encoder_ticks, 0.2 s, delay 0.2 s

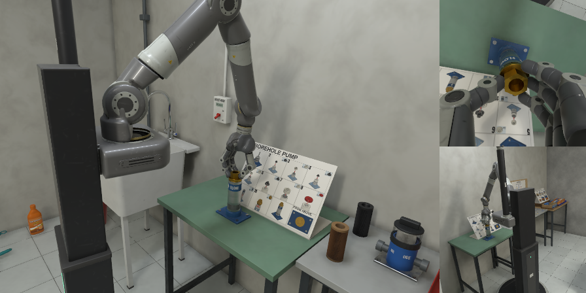R joints 19 38 24 120 -28 34 -103, 502 40 200, -6 9 -99, -37 92 11, 31, tips 0 -24 174, 30 21 176, 0 31 179, -30 21 176. Torso joints 937. Base. Camera -174 -838 659, 53 79 -30, 84 -55 4
2267,2482,2323,3408,1732,2436,875,31,0,-24,174,30,21,176,0,31,179,-30,21,176,937,0,0,2048

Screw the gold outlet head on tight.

2241,2464,2285,3430,1801,2390,1033,16,0,-10,169,30,18,175,0,14,175,-30,17,175,937,0,0,2048
